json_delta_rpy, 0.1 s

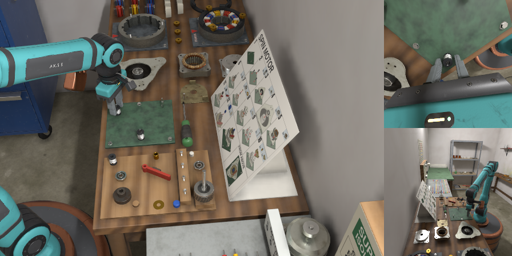R 463 177 836, 0 0 -100, -76 -64 0, 32. Camera 233 -841 1801, 30 62 -73, 89 -46 -1

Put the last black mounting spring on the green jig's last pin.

{"arm": {"position": {"x": 0.0, "y": -0.8, "z": 8.8}}}
